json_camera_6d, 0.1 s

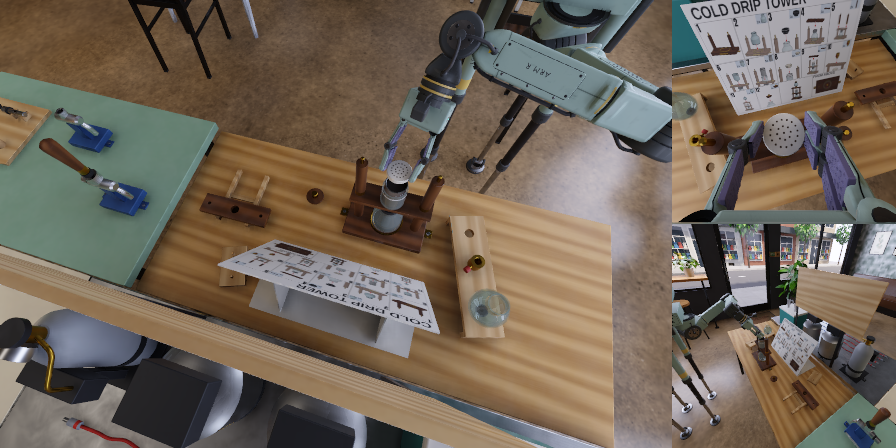R 135 -118 662, -30 79 54, -85 -48 23, 51. Base. Camera 843, -3 -39 -92
{"arm": {"position": [0.135, -0.118, 0.662], "rotation": [-0.435, 0.387, -0.813, -0.849, -0.477, 0.228], "gripper": 0.051}, "base": [0.000, 0.000, 0.000]}

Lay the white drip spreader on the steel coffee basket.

{"arm": {"position": [0.134, -0.108, 0.669], "rotation": [-0.436, 0.380, -0.816, -0.848, -0.478, 0.230], "gripper": 0.041}, "base": [0.000, 0.000, 0.000]}
